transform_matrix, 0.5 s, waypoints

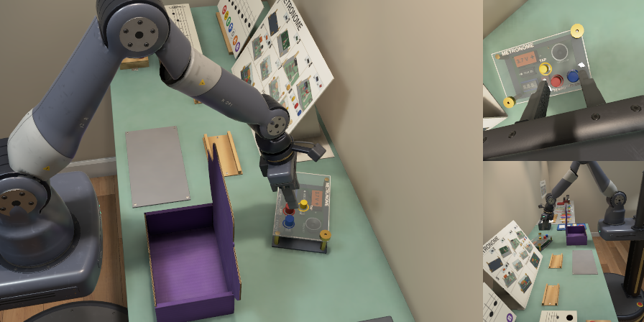R 588 28 136, 30 -10 -95, -31 -95 0, 45. Base. Camera 290 -728 1054, 16 68 -71, 98 -21 3
matrix: 0.901 -0.312 0.301 0.588 -0.296 -0.950 -0.097 0.028 0.316 -0.002 -0.949 0.136; gripper: 0.045
base: 0.000 0.000 0.000

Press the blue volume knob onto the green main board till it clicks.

matrix: 0.902 -0.313 0.299 0.594 -0.297 -0.950 -0.097 0.075 0.314 -0.002 -0.949 0.194; gripper: 0.060
